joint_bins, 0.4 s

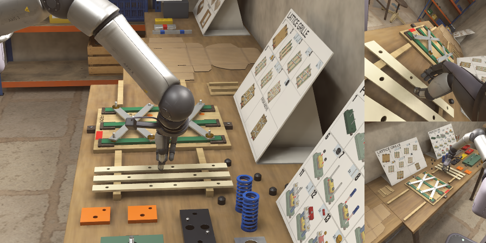R joints 129 44 -19 74 22 -67 -127, 414 -399 37, -10 3 -99, 31 95 0, 28, tips 13 19 104, 17 59 105, 4 59 105, -10 60 102. Torso joints 728. Base. Camera 70 -1491 628, 31 86 -40, 94 -33 1

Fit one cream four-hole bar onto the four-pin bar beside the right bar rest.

124 129 131 126 128 129 127 90 128 128 128 128 128 128 128 128 128 128 128 128 128 128 128 128
